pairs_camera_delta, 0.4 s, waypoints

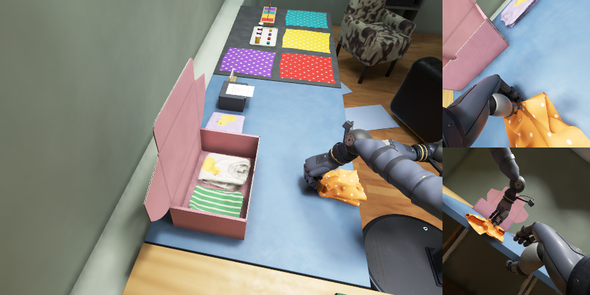R 544 57 988, -77 43 47, -64 -53 -57, 49, tips 15 15 124, 21 79 125, 4 79 125, -12 79 122, -27 81 109. L 325 107 942, 20 70 69, 95 4 -32, 0, tips 13 -41 125, 23 -52 126, 2 -48 125, -13 -47 122, -28 -49 109. Base. Camera 1588, -1 -68 -73

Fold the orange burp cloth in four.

R: position x=-8 y=+42 z=-20 rotation rx=+0.1 ry=+1.2 rz=+3.1 grip=+1 thumb thumb_x=+0 thumb_y=+0 thumb_z=+0 index index_x=+0 index_y=+0 index_z=+0 middle middle_x=+0 middle_y=+0 middle_z=+0 ring ring_x=+0 ring_y=+1 ring_z=+0 little little_x=+0 little_y=+0 little_z=+0 | L: position x=+8 y=+3 z=+0 rotation rx=+0.0 ry=+0.1 rz=-0.1 thumb thumb_x=+8 thumb_y=-41 thumb_z=-23 index index_x=-4 index_y=+25 index_z=-12 middle middle_x=+3 middle_y=+10 middle_z=-5 ring ring_x=+0 ring_y=+0 ring_z=+0 little little_x=+0 little_y=-1 little_z=+0 | base forward=+0 left=+0 turn_left=+0.0
